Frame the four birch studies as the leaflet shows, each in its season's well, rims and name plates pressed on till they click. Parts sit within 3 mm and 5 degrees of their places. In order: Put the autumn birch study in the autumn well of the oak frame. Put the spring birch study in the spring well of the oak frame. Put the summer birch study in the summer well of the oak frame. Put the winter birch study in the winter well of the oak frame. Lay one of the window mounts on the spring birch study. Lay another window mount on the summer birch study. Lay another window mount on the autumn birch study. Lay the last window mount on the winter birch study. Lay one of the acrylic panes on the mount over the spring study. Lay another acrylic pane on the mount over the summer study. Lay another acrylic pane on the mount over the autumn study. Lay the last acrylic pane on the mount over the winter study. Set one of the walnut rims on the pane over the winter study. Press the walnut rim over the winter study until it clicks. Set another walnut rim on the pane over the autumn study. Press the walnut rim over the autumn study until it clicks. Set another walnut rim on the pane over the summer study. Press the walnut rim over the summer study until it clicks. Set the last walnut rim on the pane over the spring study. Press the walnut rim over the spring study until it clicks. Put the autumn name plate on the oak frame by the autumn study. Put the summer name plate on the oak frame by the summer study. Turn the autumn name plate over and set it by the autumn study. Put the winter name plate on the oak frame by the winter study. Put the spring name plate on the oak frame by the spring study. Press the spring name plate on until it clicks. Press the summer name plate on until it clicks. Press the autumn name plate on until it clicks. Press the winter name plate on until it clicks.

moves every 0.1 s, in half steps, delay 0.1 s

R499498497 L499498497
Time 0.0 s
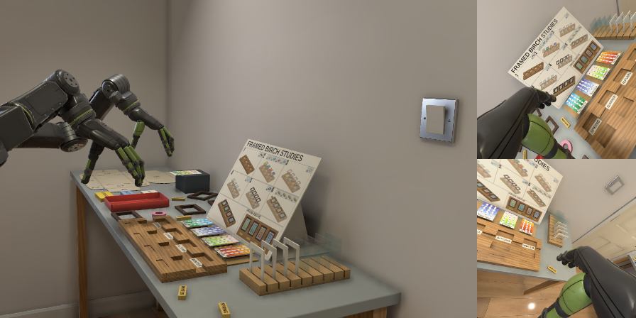C509 R432554513500600500600500505096t515488623i521606624m504606625r487607622l472604602e395528438 L436556614499600500400499496096t515512623i521394624m504394625r487393622l472396602e363549654

B503499504
B512496513
B524492525
R505502498 L505500498 B535489536
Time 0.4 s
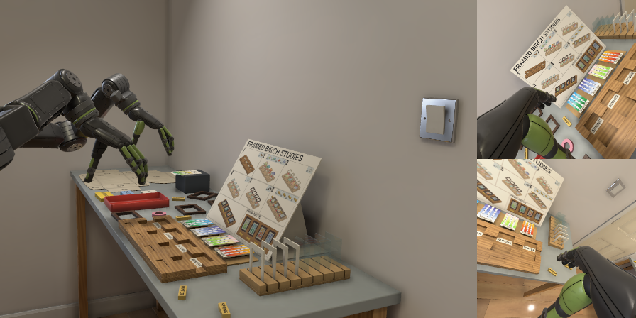C509 R435554516501600500600499508096t515488623i521606624m504606625r487607622l472604602e398528439 L436555617500600500400499493096t515512623i521394624m504394625r487393622l472396602e363549654

B543486545
B550484552
B554484557
B554485557
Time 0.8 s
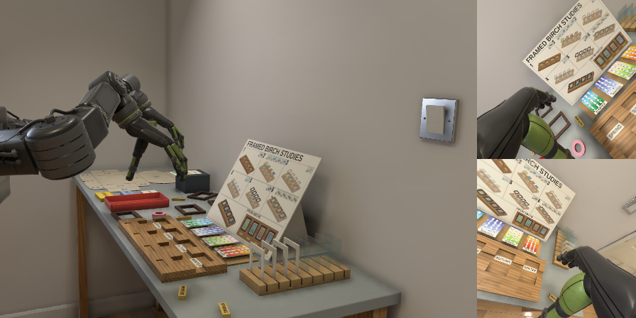C509 R457554528500600500597500522096t515488623i521606624m504606625r487607622l472604602e429528447 L444556628499600500402499479096t515512623i521394624m504394625r487393622l472396602e365549655

B551485554
B546486549
B539488542
B529491531
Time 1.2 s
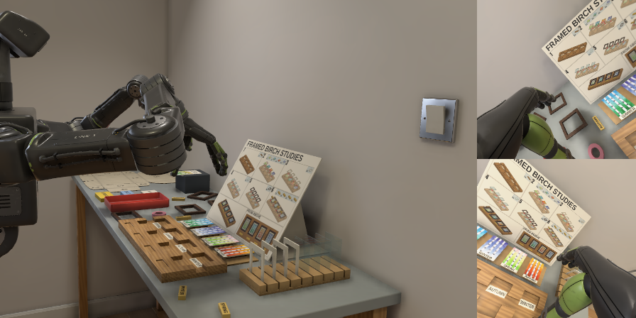C509 R479555547500600500593500538096t515488623i521606624m504606625r487607622l472604602e464528462 L449556643499600499407499463096t515512623i521394624m504394625r487393622l472396602e366549657

B518494519
hold
hold
hold
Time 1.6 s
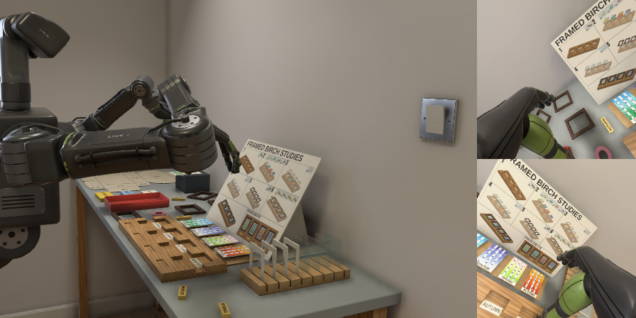C509 R484555553500600500591500542096t515488623i521606624m504606625r487607622l472604602e477528470 L450556648499600499409499459096t515512623i521394624m504394625r487393622l472396602e367549658

hold
hold
hold
hold
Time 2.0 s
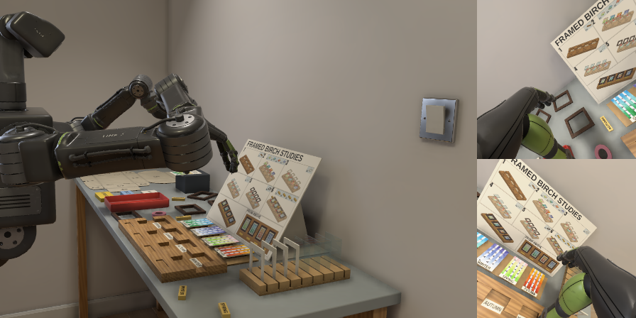C509 R484554553500600500591500542096t515488623i521606624m504606625r487607622l472604602e477528470 L450556648499600499409499459096t515512623i521394624m504394625r487393622l472396602e367549658

hold
hold
hold
E497501
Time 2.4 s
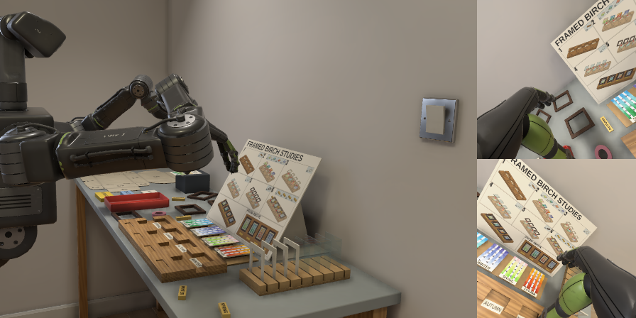C509 R484554553500600500591500542096t515488623i521606624m504606625r487607622l472604602e477528470 L450556648499600499409499459096t515512623i521394624m504394625r487393622l472396602e367549658

E480510
E455522
E435531
E436530
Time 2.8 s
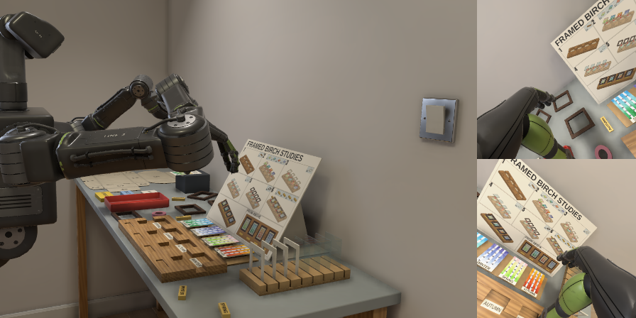C509 R484554553500600500591500542096t515488623i521606624m504606625r487607622l472604602e477528470 L450556648499600499409499459096t515512623i521394624m504394625r487393622l472396602e367549658

E456521
hold
hold
hold
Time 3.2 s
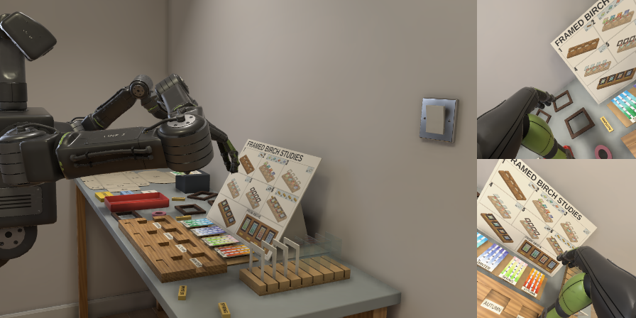C509 R484554553500600500591500542096t515488623i521606624m504606625r487607622l472604602e477528470 L450556648499600499409499459096t515512623i521394624m504394625r487393622l472396602e367549658

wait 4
Li499500500m500508500r500503501
Li497500500m500530494r500525500l501510505
Li495500500m501553474r501555484l504540505
Li495500500m502551453r502558458l507562483
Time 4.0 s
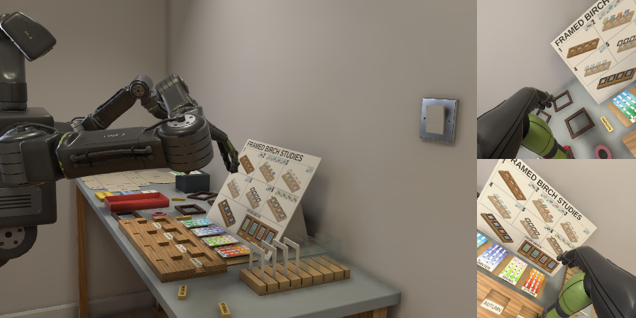C509 R484554553500600500591500542096t515488623i521606624m504606625r487607622l472604602e477528470 L450556648499600499409499459096t515512623i520394624m504406625r487401623l472398603e367549658

Lm502529457r502537446l506551456
Lm501509476r501512463l503524456
Lm500501492r501502485l500502474
Lr500500496l500500494
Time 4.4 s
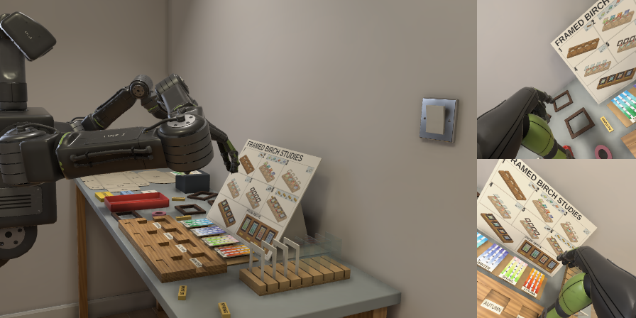C509 R484554553500600500591500542096t515488623i521606624m504606625r487607622l472604602e477528470 L450556648499600499409499459072t515512623i515395624m506456576r490460570l479462569e367549658

Lm500500499l501500498
Rm500499500 Lr500500499l501500498
Ri498500500m500485500r500492501l500499501
Ri496500500m500453485r500462496l502480507
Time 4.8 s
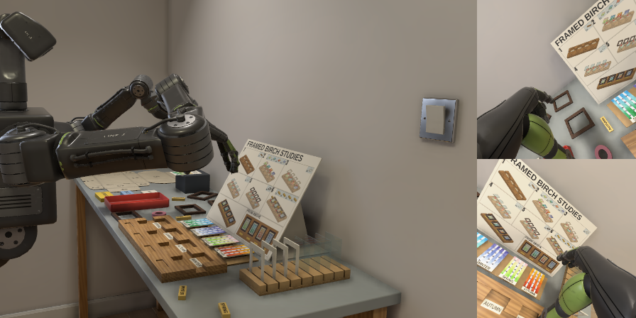C509 R484554553500600500591500542096t515488623i521606624m504605625r487606622l472604602e477528470 L450556648499600499409499459072t515512623i515395624m506456574r490460566l479462561e367549658

Ri495500500m501445465r502437471l505448498
Rm502459453r502447450l507438471
Ri498500500m502483465r502474452l505459452
Rm501495483r501496473l502487464
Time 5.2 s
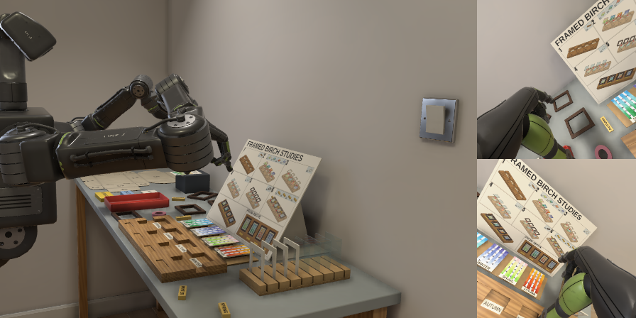C509 R484554553500600500591500542072t515488623i516604624m505546584r489541583l478542588e477528470 L450556648499600499409499459072t515512623i515395624m506456574r490460566l479461560e367549658

Rl500500483
Rr500501497
Rm500500499r500500499l500501497
Rl501500498
Rl501501499 Lt500498501i500505502
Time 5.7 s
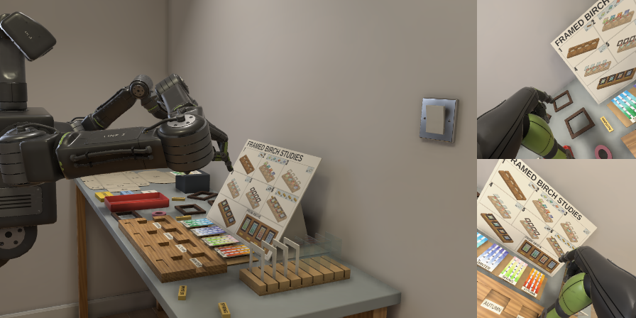C509 R484554553500600500591500542072t515488623i515606624m506543574r490540566l478539560e477528470 L450556648499600499409499459072t515512623i515395624m506456574r490460566l479461560e367549658

L494500495503506499500t500495502
L488502492504512497500
L482502492505516498500t500493502i500509502r500500499l500499499
L479502493505518498500t500501500i500501500r500499500l500499500
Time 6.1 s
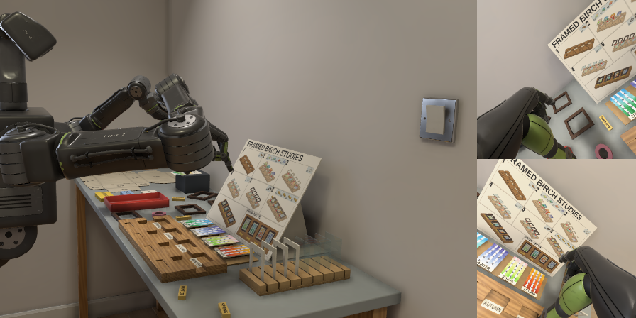C509 R484554553500600500591500542072t515488623i515606624m506544574r490540566l479539560e477528470 L448556647500600501407501464064t515507624i515400625m506456574r490460566l479461560e365550658

L476506491505524498500t500491502i500507502m500500499r500500499l500500499
L470508488508530497500t500501499i500496499m501500500r500500501l500500501
L467508487511532496500m500500501
L465508486511534496500m500500501
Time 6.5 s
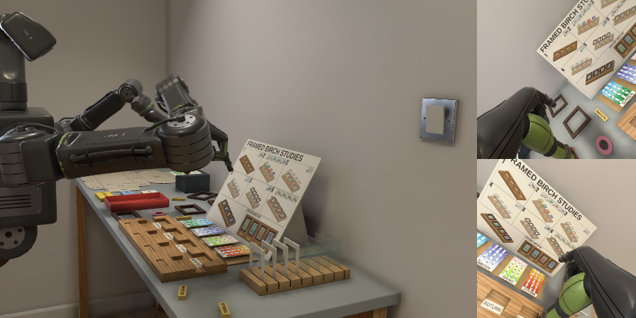C509 R484554553500600500591500542072t515488623i515606624m506544574r490540566l479539560e477528470 L443558646503600506401504483059t515503625i515403626m506456574r490460566l479461560e356550659

L465510486511536496500
L465510486509536495500l500500499
L464510488509536495500
L464510488511536496500
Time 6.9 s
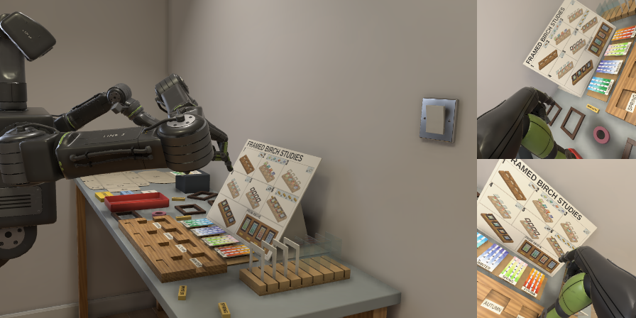C509 R484554553500600500591500542072t515488623i515606624m506544574r490540566l479539560e477528470 L435561644509599512401508511064t515507624i515400625m506456575r490460566l478461560e343548659

L465510486511536496500
L463510485511536496500
L462510487511536496500
L464510488509536495500
